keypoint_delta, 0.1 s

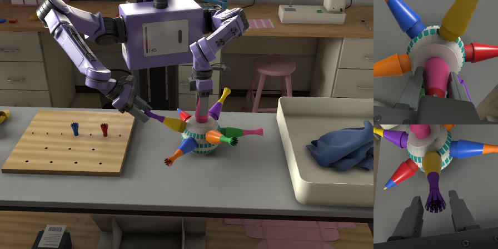R -141 799 1341, 73 69 4, -9 15 -98, 43. L 54 773 1337, 0 100 0, -22 0 98, 40. Base. Camera 940, 0 53 85, 100 0 0

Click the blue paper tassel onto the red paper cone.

R499499499499500500500500500 L500504499501500496499500507 B500500500
